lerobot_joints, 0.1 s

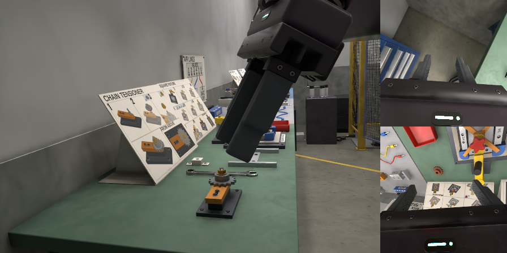R joints 75 146 -89 124 -60 -18 98, 122 -650 273, 9 -47 -88, 54 76 -36, 110. L joints -5 126 -23 136 -24 -13 -48, 412 350 253, 50 0 -87, 0 -100 0, 48. Torso joints 879. Base. Camera 468 627 319, -5 -98 -18, -99 7 -8
{"right_j1.pos": 74.6, "right_j2.pos": 146.4, "right_j3.pos": -89.4, "right_j4.pos": 123.8, "right_j5.pos": -60.4, "right_j6.pos": -18.1, "right_j7.pos": 98.1, "right_grip.pos": 100, "left_j1.pos": -4.8, "left_j2.pos": 126.3, "left_j3.pos": -22.8, "left_j4.pos": 136.5, "left_j5.pos": -23.6, "left_j6.pos": -13.2, "left_j7.pos": -47.9, "left_grip.pos": 44, "t1.pos": 879.3, "forward.pos": 0.0, "left.pos": 0.0, "turn_left.pos": 0.0}

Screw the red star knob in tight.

{"done": true}
